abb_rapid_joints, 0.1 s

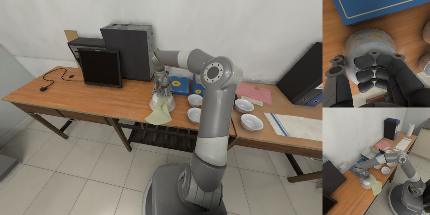R joints 22 38 50 82 -64 99 124, 626 71 818, -10 -14 -99, -54 -82 17, 50, tips 0 -99 172, 30 -26 118, 0 -26 117, -30 -25 117. Torso joints 494. Base. Head -5 48. Camera 17 150 1361, 67 -6 -74, -9 -100 0
MoveAbsJ [22.4,38.0,50.5,82.4,-64.1,99.0,124.4], vmax, fine, tool0;
g_MoveTo 50.3;
Set_thumb [0.0,-99.5,172.4];
Set_index [30.3,-25.9,117.8];
Set_middle [0.0,-25.9,117.1];
Set_ring [-30.3,-24.8,117.4];
Set_torso [493.8];
Set_base [0.0,0.0,0.0];
Set_head [-5.1,48.0];

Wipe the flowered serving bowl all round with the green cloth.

MoveAbsJ [22.5,38.6,48.0,81.5,-61.9,100.4,139.2], vmax, fine, tool0;
g_MoveTo 32.8;
Set_thumb [0.0,-92.3,176.1];
Set_index [30.3,-29.9,110.8];
Set_middle [0.0,-29.9,111.1];
Set_ring [-30.3,-27.8,109.4];
Set_base [0.1,0.0,0.0];
